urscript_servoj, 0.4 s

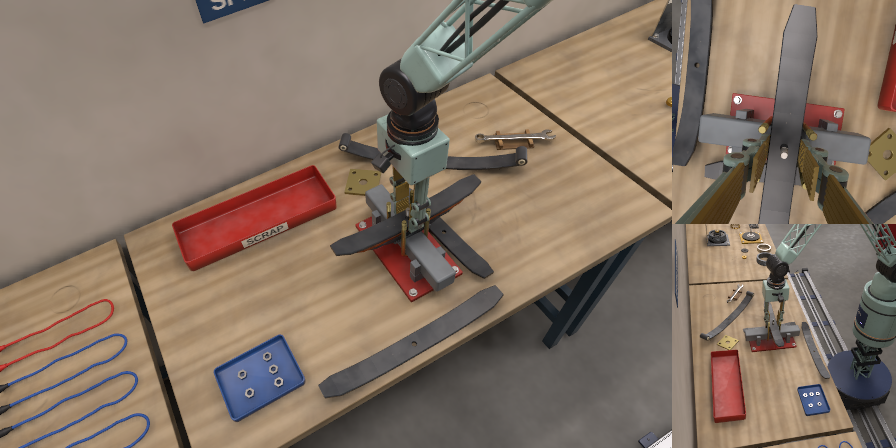R joints -12 37 107 0 37 -77, 751 154 141, 0 0 -100, 100 -1 0, 44. Torso joints 158. Base. Camera 224 538 960, 57 -23 -79, -48 -87 -9
servoj([-0.2099, 0.6387, 1.8678, 0.0010, 0.6395, -1.3524])
rq_move(191)
set_torso([0.158])
set_base([0.000, 0.000, 0.0000])

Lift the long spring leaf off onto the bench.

servoj([-0.2111, 0.6133, 1.8586, 0.0000, 0.6719, -1.3501])
rq_move(205)
set_base([0.000, 0.000, 0.0002])
